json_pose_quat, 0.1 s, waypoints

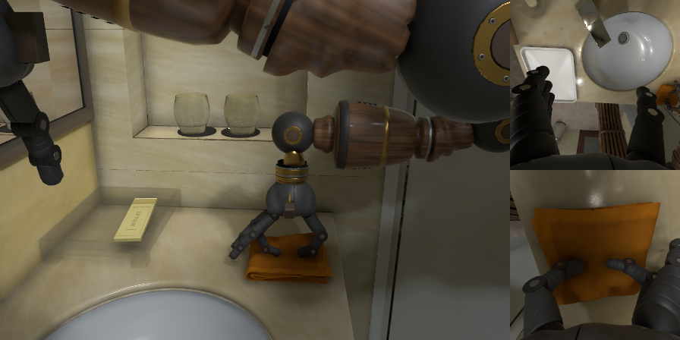R 488 -225 10, 1 13 -99, 100 5 1, 30, tips 0 -24 129, 23 102 129, 0 23 131, -23 102 129. L 700 237 313, 0 0 -100, 0 -100 0, 126, tips 0 76 145, 23 -74 147, 0 -74 147, -23 -74 147. Camera 484 522 445, 8 -94 -33, -100 -9 0
{"right": {"position": [0.488, -0.225, 0.010], "rotation": [0.043, -0.687, -0.724, -0.050], "gripper": 0.030, "thumb": [0.000, -0.024, 0.129], "index": [0.023, 0.102, 0.129], "middle": [0.000, 0.023, 0.131], "ring": [-0.023, 0.102, 0.129]}, "left": {"position": [0.700, 0.237, 0.313], "rotation": [0.000, 1.000, 0.000, 0.000], "gripper": 0.126, "thumb": [0.000, 0.076, 0.145], "index": [0.023, -0.074, 0.147], "middle": [0.000, -0.074, 0.147], "ring": [-0.023, -0.074, 0.147]}}

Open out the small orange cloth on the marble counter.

{"right": {"position": [0.484, -0.223, 0.009], "rotation": [0.045, -0.686, -0.724, -0.049], "gripper": 0.033, "thumb": [0.000, -0.026, 0.129], "middle": [0.000, 0.024, 0.132]}}
